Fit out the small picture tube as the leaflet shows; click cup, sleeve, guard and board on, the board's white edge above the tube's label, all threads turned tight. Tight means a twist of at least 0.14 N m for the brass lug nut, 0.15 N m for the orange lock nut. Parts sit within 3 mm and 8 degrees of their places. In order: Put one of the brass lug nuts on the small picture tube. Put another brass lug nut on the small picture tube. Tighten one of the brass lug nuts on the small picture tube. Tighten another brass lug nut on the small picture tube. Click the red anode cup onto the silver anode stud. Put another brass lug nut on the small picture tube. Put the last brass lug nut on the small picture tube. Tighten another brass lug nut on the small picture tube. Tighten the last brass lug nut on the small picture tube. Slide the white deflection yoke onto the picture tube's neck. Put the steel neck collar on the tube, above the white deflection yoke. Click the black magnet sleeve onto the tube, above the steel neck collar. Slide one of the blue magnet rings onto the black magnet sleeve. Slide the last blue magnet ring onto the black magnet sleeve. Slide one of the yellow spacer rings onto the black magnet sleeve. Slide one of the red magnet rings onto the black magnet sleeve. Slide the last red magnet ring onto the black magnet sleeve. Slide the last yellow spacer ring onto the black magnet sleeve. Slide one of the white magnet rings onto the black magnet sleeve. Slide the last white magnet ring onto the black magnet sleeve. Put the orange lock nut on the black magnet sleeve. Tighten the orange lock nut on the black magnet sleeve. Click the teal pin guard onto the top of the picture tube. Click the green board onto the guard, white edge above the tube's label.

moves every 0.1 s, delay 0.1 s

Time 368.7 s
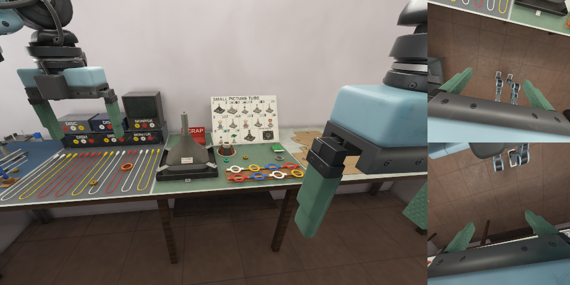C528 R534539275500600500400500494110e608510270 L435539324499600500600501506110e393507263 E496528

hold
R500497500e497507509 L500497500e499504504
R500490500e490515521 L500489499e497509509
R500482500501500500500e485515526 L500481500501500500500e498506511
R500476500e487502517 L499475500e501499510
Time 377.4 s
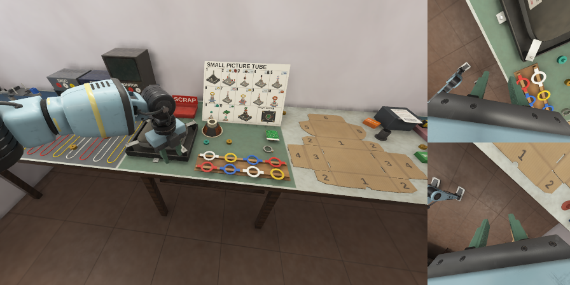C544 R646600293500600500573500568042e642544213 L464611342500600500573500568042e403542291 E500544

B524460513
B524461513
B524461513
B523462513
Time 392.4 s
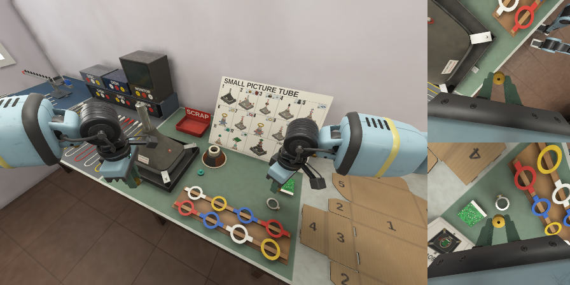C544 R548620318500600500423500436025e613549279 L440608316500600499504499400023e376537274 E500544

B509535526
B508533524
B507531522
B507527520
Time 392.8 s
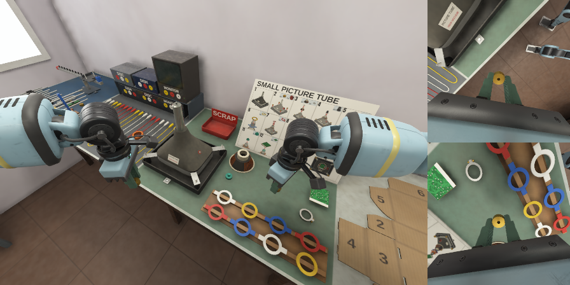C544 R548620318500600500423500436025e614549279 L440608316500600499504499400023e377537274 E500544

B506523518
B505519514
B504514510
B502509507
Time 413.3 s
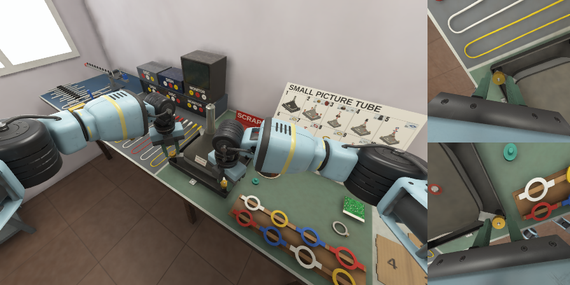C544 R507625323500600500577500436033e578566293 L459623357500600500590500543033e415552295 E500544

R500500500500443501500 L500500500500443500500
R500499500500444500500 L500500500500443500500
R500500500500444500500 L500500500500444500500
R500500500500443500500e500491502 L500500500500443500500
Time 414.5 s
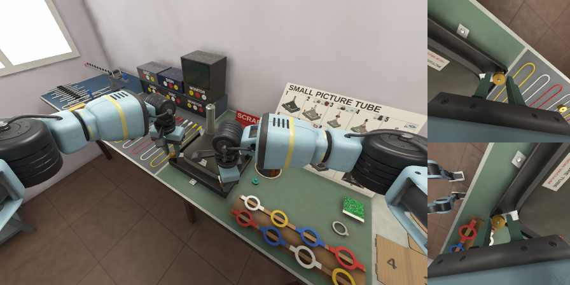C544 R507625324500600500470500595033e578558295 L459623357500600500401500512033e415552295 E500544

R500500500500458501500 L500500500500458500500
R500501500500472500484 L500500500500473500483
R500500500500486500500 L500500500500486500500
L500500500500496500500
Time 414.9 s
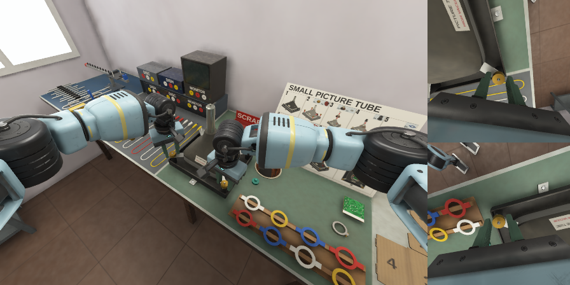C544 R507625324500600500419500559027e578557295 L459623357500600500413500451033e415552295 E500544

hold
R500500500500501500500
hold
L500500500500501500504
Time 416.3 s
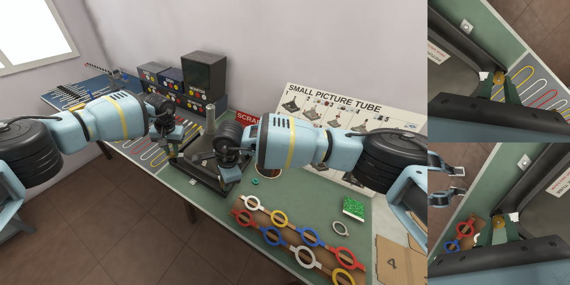C544 R507625323500600500480500598025e578558295 L459623357500600500403500523023e415552295 E500544

R500500500500557500500 L500500500500557500500
R500500501500556500500 L500500500500557500500
R500500501500556500500 L500500500500557500500
R500500501500557500500e499503500 L500500500500556500500
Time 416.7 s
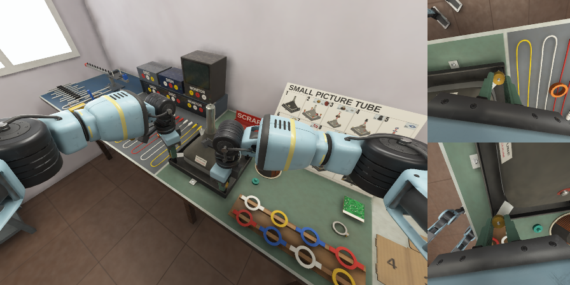C544 R507625323500600500561500580025e578561294 L459623357500600500453500588023e415552295 E500544

R500500501499557500500 L500500500500556500500
R500500501499555500500 L500500500500555500500
R500500501500546500500 L500500500500547500500
R501500500500536499500 L500500500500537500500
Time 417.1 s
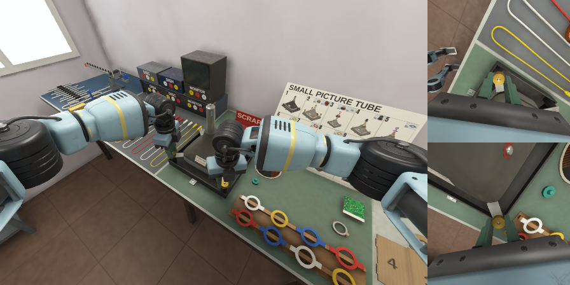C544 R506625323500600500600500508025e578563294 L459623357500600500534500594024e415552295 E500544

R501500500500531499500 L500500500500532500500
R500500500500529500500 L500500500500530500490
R500500500500522500500 L500500500500522500500
R500500500500516500500 L500500500500514500500
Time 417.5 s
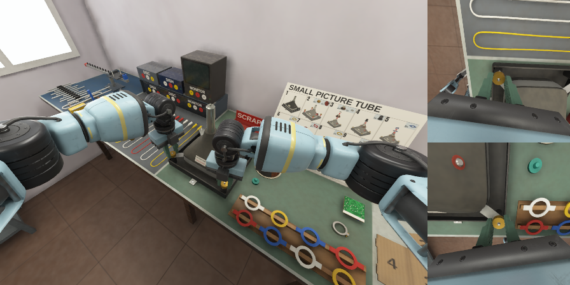C544 R507625324500600500592500460024e578565293 L459623357500600500575500566025e415553295 E500544

R500500500500512500500 L500500500500511500500
R500500500500511500500 L500500500500510500500
R500500500500511500500 L500500500500509500504
R500500500500510500500 L500500500500509500500
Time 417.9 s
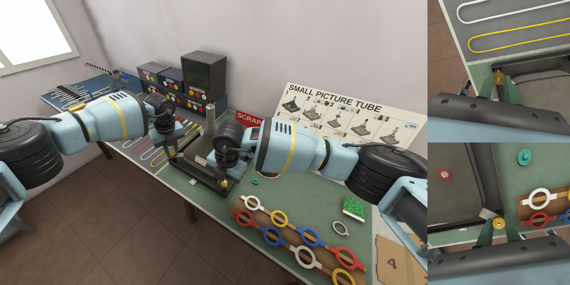C544 R507625324500600500583500444025e578565293 L459623357500600500586500551023e415553295 E500544

R500500500500507500500 L500500500500507500500
hold
hold
hold
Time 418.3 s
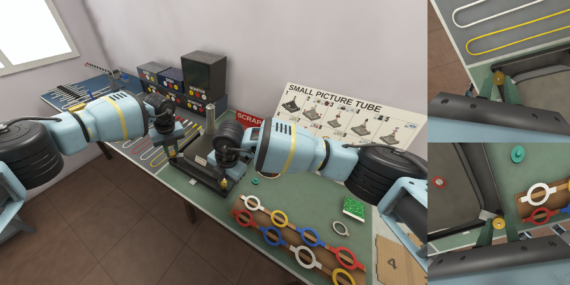C544 R507625324500600500577500436025e578566293 L459623357500600500590500544023e415553295 E500544

hold
R500500500500500500517 L500501500500501501518
R500501500
L500501500500501500500
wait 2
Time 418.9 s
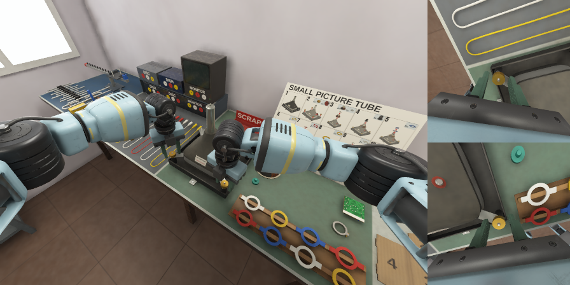C544 R507625324500600500577500436041e578566293 L459624357500600500590500543041e415553295 E500544

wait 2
R502481499500505500495 L499482500500496500500
R507465497500510500500 L495467499500490500500
R527471488500517500500e530485495 L475473493500481500500e473481493
R549489478499523500500 L455490487500472500500
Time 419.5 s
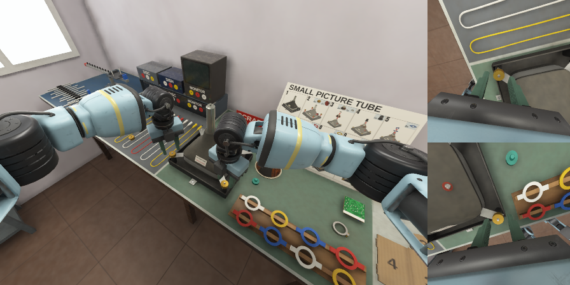C544 R508617323500600501572501430037e580563293 L458616357500600500587500550041e413549294 E500544

R559497474500526500500 L444499485500469500500
R559498473500526499500 L443503484500469500500
R559499473499526499500 L442506484500469500500
R559498473499527500500 L442509484500469500500
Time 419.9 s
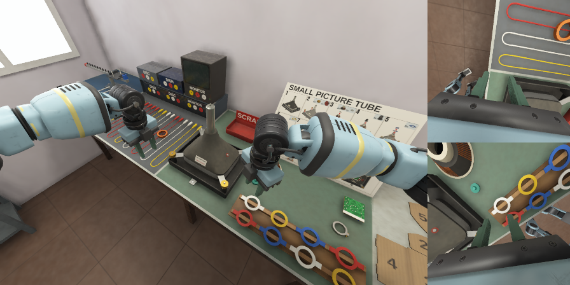C544 R531614313500600501542501409037e603561284 L435614351500600500557500582041e394546287 E500544

R560499472500527500500e552492455 L442511484499469500500
R559499472500526499500e548488451 L443512484499469500500
R558499471499526499500 L443513484500469500500
R557499469499525500500 L443513485500469500500
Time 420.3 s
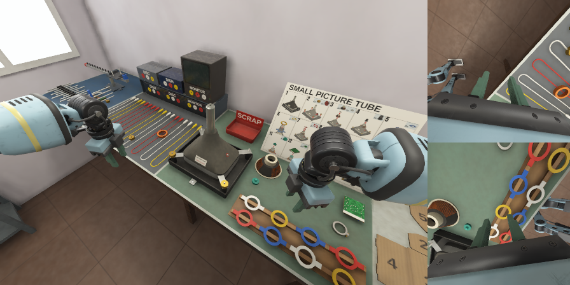C544 R557613301500600501503501400037e626559265 L410619345500600500513500599041e378548276 E500544

R555501467499523500500 L444513485500470500500e479502476
R554502465500520500500 L447511486500471500500e483500480
R552503462500518499500 L456509488500476500500
R551503460499517499500 L468507491500483500500
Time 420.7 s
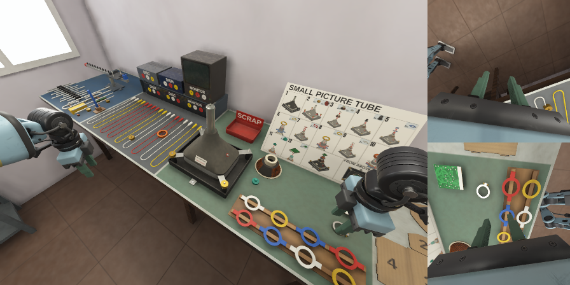C544 R581613286499600500468500405037e641551237 L386624338500600500468500595041e369549265 E500544

R549504459499516500500 L483504495500491501500
R548504459500516500500
R548504458500516500500e491472433 L500500500
R548505458500516500500
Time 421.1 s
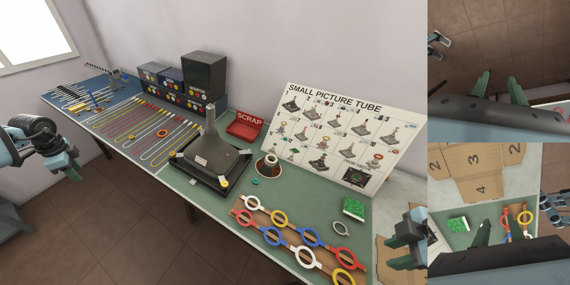C544 R603615269500600500445500416037e644538206 L377626336500600500452500588041e366549262 E500544

R548505458500516500500
R548504457499516499500
R548504458499516499500e478483459
R548504458500515500500e478488464
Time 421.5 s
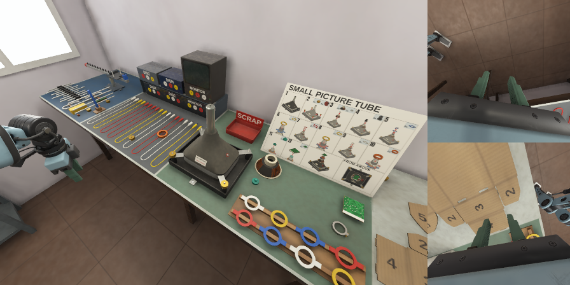C544 R624617250500600500426500432037e636527182 L377626336500600500453500588041e367549262 E500544

R549504458500515500500e480491470
R549504458500514500500e483494477
R548504459500513500500e487498482
R548503459500514500500e490501485
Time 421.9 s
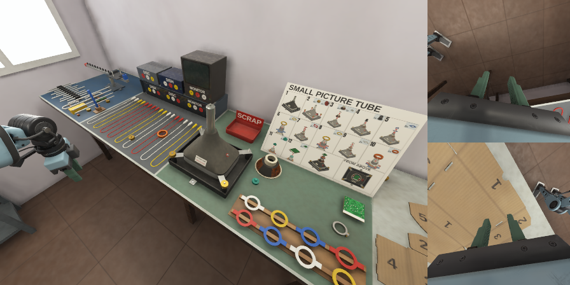C544 R645619231500600500413500451037e627523168 L377626336500600500453500588041e366549262 E500544

R548503458500514500500e493505489
R548504458500513499500e496508492
R548504458499513499500e499511495
R548504459499514500500e503514499
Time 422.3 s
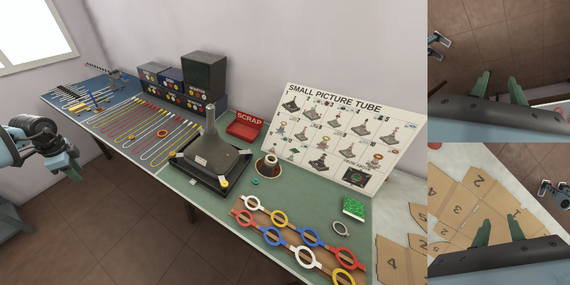C544 R667621213500600501405500469037e623525162 L377626336500600500453500588041e366549262 E500544

R548504459500514500500e506517503
R548504458500514500500e509518507
R546504460500513499500e512521510
R544503463500512499500e514524514
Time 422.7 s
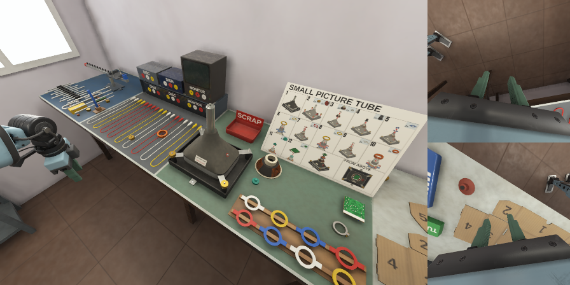C544 R688622194499600500400499490037e626532163 L377626336500600500453500588041e366549262 E500544

R537503468500510500500
R530503475499508500500
R518502485499505499500
R507501495
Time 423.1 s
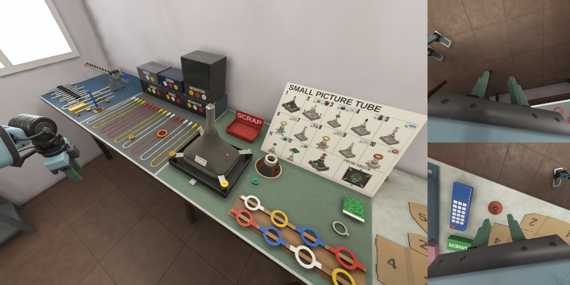C544 R704624180499600501400499506037e632542171 L377626336500600500453500588041e366549262 E500544

hold
hold
hold
hold
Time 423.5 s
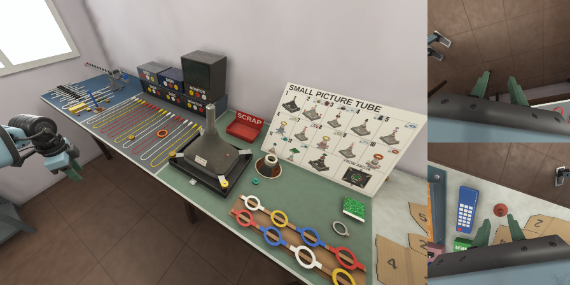C544 R706624178500600500400500507037e633544172 L377626336500600500453500588041e366549262 E500544

hold
R498513501500501500500
R496527502
R497530502
R499524501
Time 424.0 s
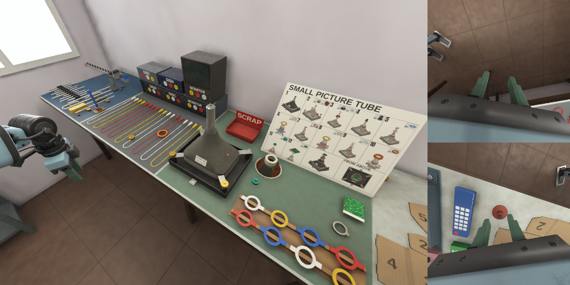C544 R705630179500600500400500508037e633546173 L377626336500600500453500588041e367549262 E500544

R499513500
R499504500
hold
hold
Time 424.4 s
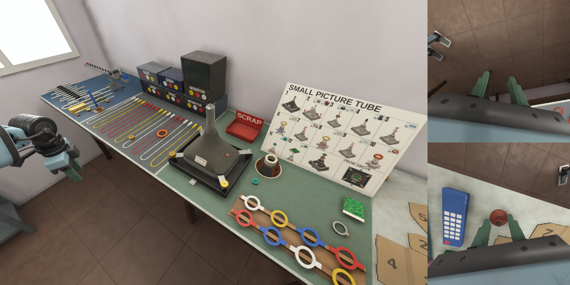C544 R704636179500600500400500508037e633550174 L377626336500600500453500588041e366549262 E500544

R501500500500500500475
hold
R500500500
hold
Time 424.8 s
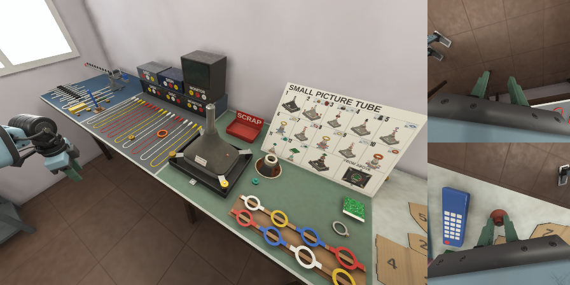C544 R705636179500600500400500508017e634551174 L377626336500600500453500588041e366549262 E500544

hold
hold
R498481502501496501500
R493466506501491502500e494476488
R478472518502487503500e489475481
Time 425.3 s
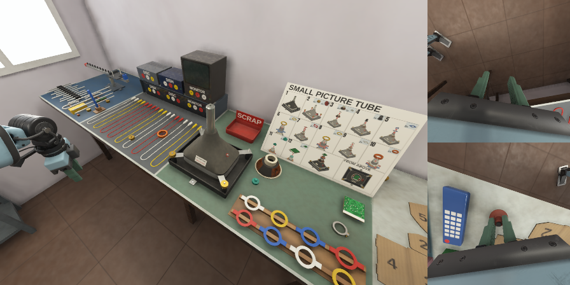C544 R704633179500600501400500506016e633548173 L377626336500600500453500588041e366549262 E500544

R464486531504483504500e485479478
R457494538504481504500e485483480
R453495541505479504500
R451495543506479505500
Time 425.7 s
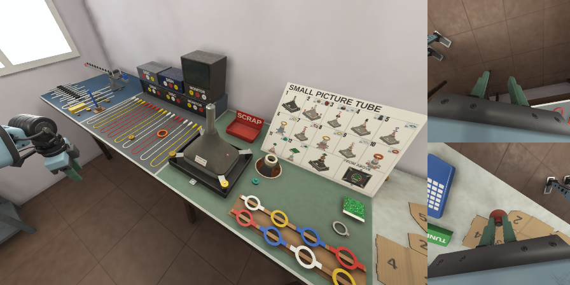C544 R691625191494600504402495482016e627538165 L377626336500600500453500588041e366549262 E500544

R449495543506479505500
R449496543506479504500e493494493
R450496543507478503500e495500494
R451496543508479503500e497502496
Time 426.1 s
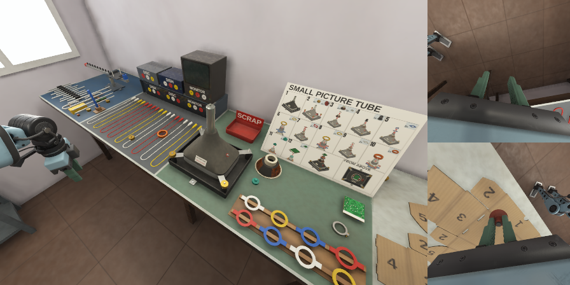C544 R669623209487599509413493451016e623533160 L377626336500600500453500588041e366549262 E500544

R451496543508479503500e501502501
R450496543508479503500e503504503
R450495543509479503500e506506506
R451495542509480503500e509507510
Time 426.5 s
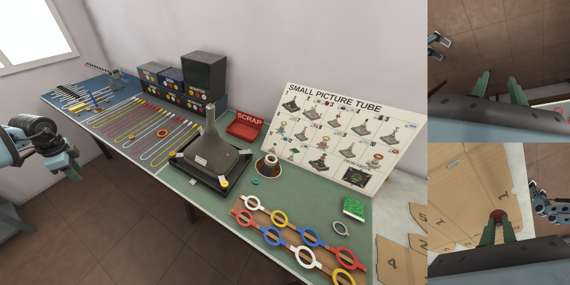C544 R647621228479597514433497426016e623534160 L377626336500600500453500588041e366549262 E500544

R452495542509480502500e511508512
R451495543509480501500e514510517
R451495542510480501500e516509522
R451495542511480501500e517511526
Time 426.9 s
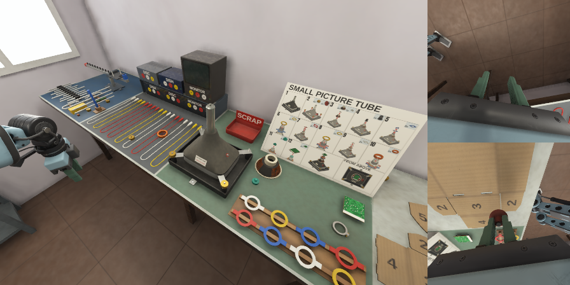C544 R626619247471594520459507409016e628537166 L377626336500600500453500588041e366549262 E500544

R451495542511481501500e519511532
R451495542511481501500e520510537
R452495542511481500500e519511544
R452495542512482500500e517510548
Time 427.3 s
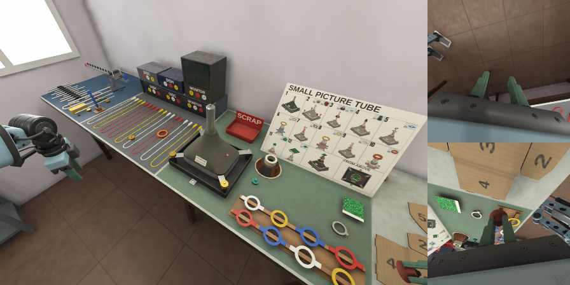C544 R604617266464590525488522403016e637542180 L377626336500600500453500588041e367549262 E500544

R451494543513482500500e515509553
R451494542513482499500
R452495542513482499500
R452494542513482499500
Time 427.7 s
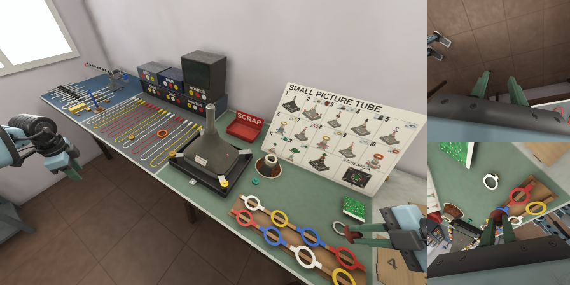C544 R583614284457585530515539409016e643545203 L377626336500600500453500588041e366549262 E500544

R452494542514483498500
R452494542514483498500
R452495543514483498500e486503563
R452494543515484498500e480501561
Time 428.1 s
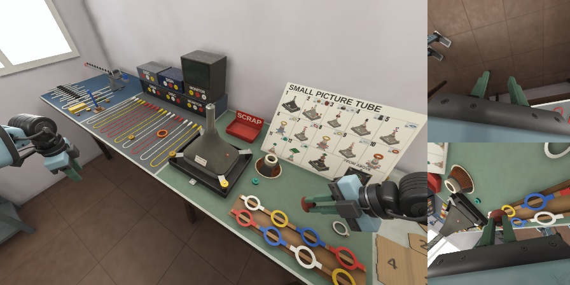C544 R561611302450580534539555426016e642547232 L377626336500600500453500588041e366549262 E500544

R452494543515485498500
R453495542515485498500
R454495541515485497500
R455494541516486497500e467501545
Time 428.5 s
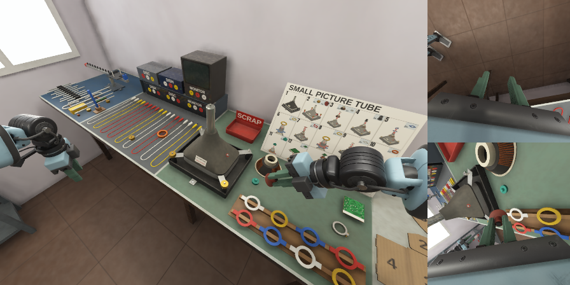C544 R540609321444574537556567452016e632549257 L377626336500600500453500588041e367549262 E500544

R457495540515487497500
R464500535514489497500
R473506526511491498500
R485507516507494498500
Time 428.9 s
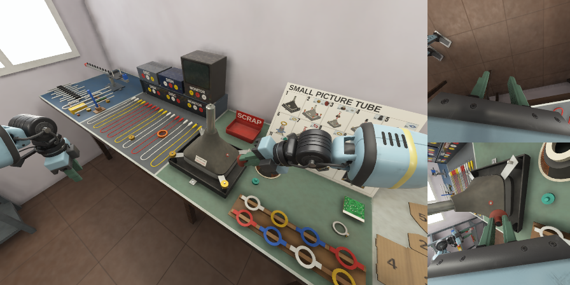C544 R520608337439568541567572480016e618550275 L377626336500600500453500588041e367549262 E500544

R496504507503498499500
hold
hold
hold
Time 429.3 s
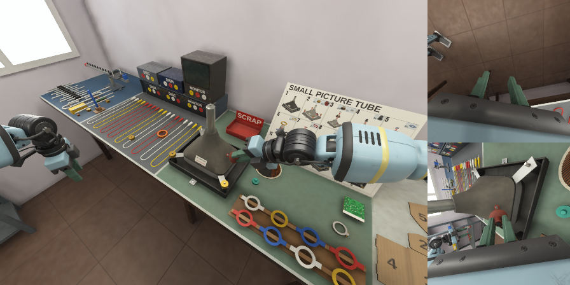C544 R516610341438566542569572488016e614552278 L377626336500600500453500588041e366549262 E500544

hold
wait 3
R495505508500500500490
R491510516e484503512
R490511517500501500500e484502512
